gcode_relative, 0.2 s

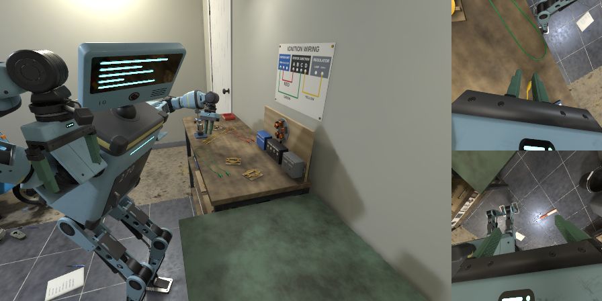R 240 -359 332, 0 0 -100, 0 -100 0, 110. L 285 517 97, -9 -31 -95, -96 27 0, 22. Base. Camera 647 -702 575, -18 88 -43, 98 20 -1

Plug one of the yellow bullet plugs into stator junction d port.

T2 G91 G1 X-6.1 Y26.1 Z-12.5 A-0.9 B0.2 C-5.3 S21.8
